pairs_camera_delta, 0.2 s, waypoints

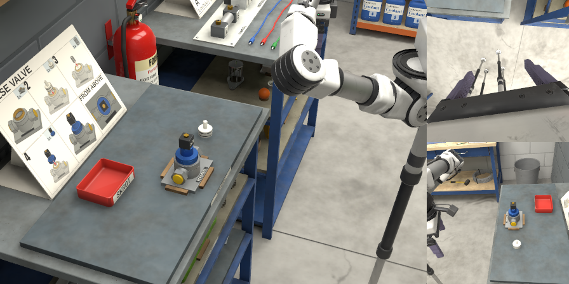R 271 -269 1688, -1 78 62, 7 -62 78, 110. Base. Camera 1997, 0 -78 -62

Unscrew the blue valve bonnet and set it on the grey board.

position x=-3 y=+2 z=+0 rotation rx=+0.1 ry=+0.1 rz=-0.2 | base forward=+36 left=+11 turn_left=+0.0
